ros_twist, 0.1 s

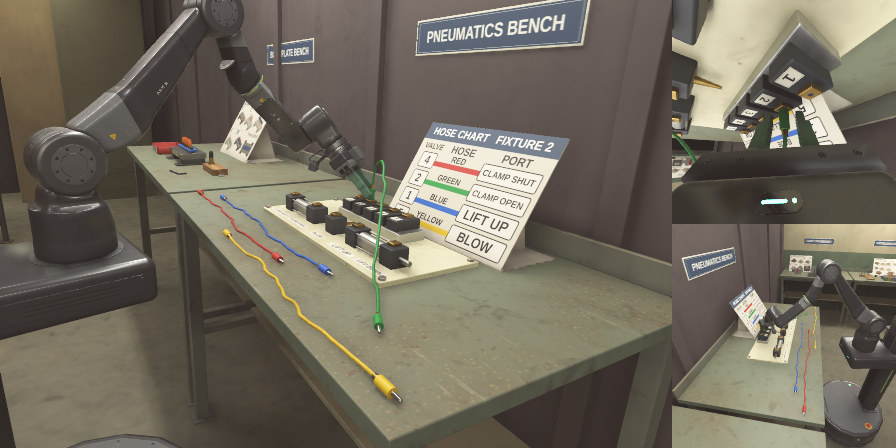R 729 -131 92, 34 -56 -76, 85 52 0, 32. Base. Camera -108 -986 356, 62 73 -29, 77 -64 3

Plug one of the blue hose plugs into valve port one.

twist: {linear: {x: -0.054, y: 0.068, z: 0.124}, angular: {x: 0.16, y: 0.08, z: 0.00}}
gripper: {position: 0.032}
cmd_vel: {linear: {x: 0.000, y: 0.000}, angular: {z: 0.00}}
